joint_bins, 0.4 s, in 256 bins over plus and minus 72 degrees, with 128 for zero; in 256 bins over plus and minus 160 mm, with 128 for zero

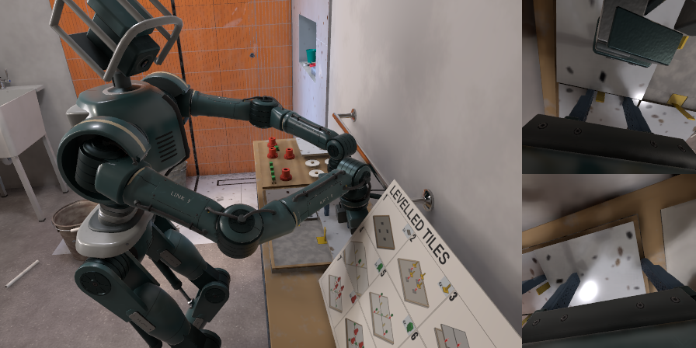R joints 67 19 -62 65 62 -88 35, 598 -113 38, 12 11 -99, 7 -99 -11, 110. L joints 81 3 -89 51 81 -86 -35, 567 21 35, 0 4 -100, -99 -10 0, 52. Torso joints 368. Base. Camera 420 -880 635, -7 88 -46, 100 5 -5

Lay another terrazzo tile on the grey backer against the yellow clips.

129 129 129 129 128 126 128 255 129 130 128 131 128 127 129 120 128 128 128 128
